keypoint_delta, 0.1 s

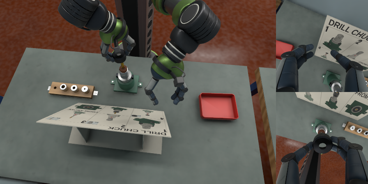R -86 510 362, 1 100 -3, -96 0 -29, 40, tips 0 -29 144, 12 29 146, -12 28 146. L 72 489 174, 3 86 -50, -99 -6 -16, 44, tips 0 32 145, 12 -30 147, -12 -30 147. Base. Camera 762, -3 93 38, 100 3 0

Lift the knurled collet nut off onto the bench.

R457508539502494459530497472t500527490i500477493m500479493 L500500500495499500504500501t500500500i500500500m500500500 B500500500
